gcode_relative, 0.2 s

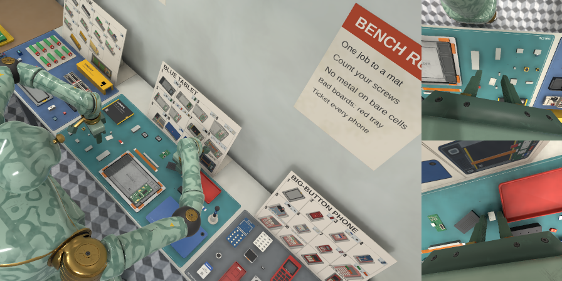R 575 -129 18, 0 0 -100, -2 -100 0, 24. L 406 210 85, 0 0 -100, 18 98 0, 43. Base. Camera 57 -499 1282, 48 27 -84, 68 -72 15

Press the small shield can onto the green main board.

T1 G91 G1 X0.5 Y-0.1 Z-4.8
